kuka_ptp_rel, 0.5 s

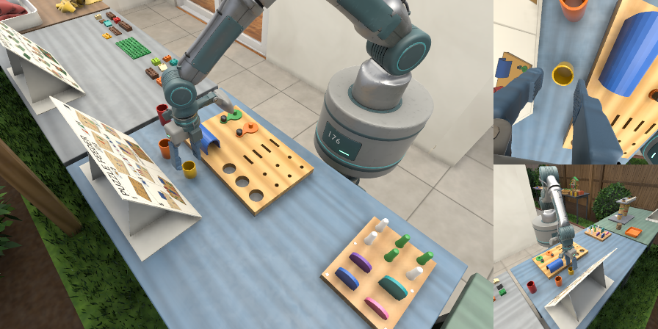R joints 22 48 87 0 46 -112, 603 -228 78, -2 1 -100, -100 1 2, 54. Torso joints 162. Base. Camera 853 294 729, -41 -47 -78, -76 65 1

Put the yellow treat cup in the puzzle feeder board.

PTP_REL {A1 -0.05, A2 0.74, A3 -0.12, A4 0.00, A5 -0.62, A6 0.04}
